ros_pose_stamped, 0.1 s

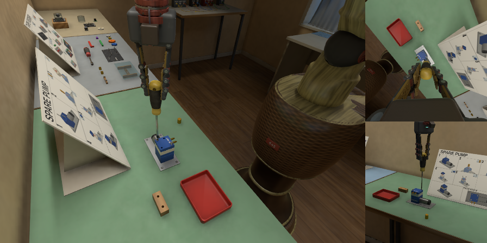R 651 -152 268, -1 -2 -100, 83 -56 0, 31. Camera 835 240 533, -44 -62 -66, -85 53 6
pose: {position: {x: 0.6514, y: -0.1523, z: 0.2678}, orientation: {x: 0.883, y: 0.470, z: -0.010, w: 0.004}}
gripper: {position: 0.0308}

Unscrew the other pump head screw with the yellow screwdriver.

pose: {position: {x: 0.6511, y: -0.1527, z: 0.2682}, orientation: {x: 0.978, y: 0.208, z: -0.011, w: 0.001}}
gripper: {position: 0.0002}
